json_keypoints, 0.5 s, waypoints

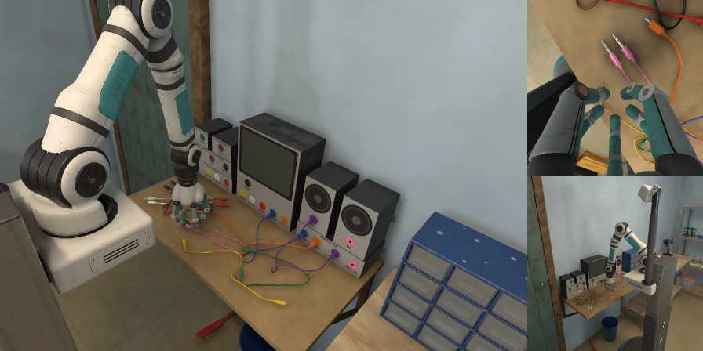R 406 116 91, 1 0 -100, 26 -97 0, 36, tips 0 -26 147, 25 -8 147, 15 20 147, -15 21 146, -25 -8 146. Base. Camera -96 -623 853, 63 55 -55, 69 -72 7
{"arm": {"points": [404.0, 116.0, 211.1, 398.6, 143.0, 91.0, 412.8, 89.2, 91.1], "thumb": [0.0, -26.3, 146.6], "index": [25.1, -7.9, 146.9], "middle": [15.1, 20.5, 146.6], "ring": [-15.2, 20.8, 146.5], "little": [-24.8, -8.2, 146.4]}, "base": [0.0, 0.0, 0.000]}

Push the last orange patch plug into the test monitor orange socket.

{"arm": {"points": [458.9, 122.1, 218.0, 442.4, 142.2, 97.6, 484.2, 104.4, 98.7], "thumb": [0.0, -26.3, 146.9], "index": [25.9, -8.6, 146.5], "middle": [15.2, 20.6, 146.5], "ring": [-15.2, 21.0, 146.4], "little": [-25.8, -8.7, 146.2]}, "base": [0.1, 0.0, 0.000]}
